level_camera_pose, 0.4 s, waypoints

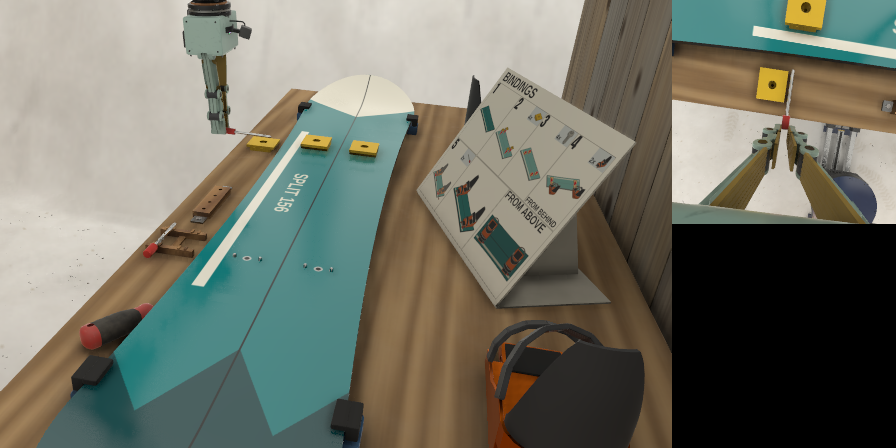R -237 456 1366, 7 100 -1, -16 0 -99, 12. Base. Camera 483, 3 46 89, 100 -7 0
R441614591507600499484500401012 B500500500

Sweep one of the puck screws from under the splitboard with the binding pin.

R432609593506600499484500401000
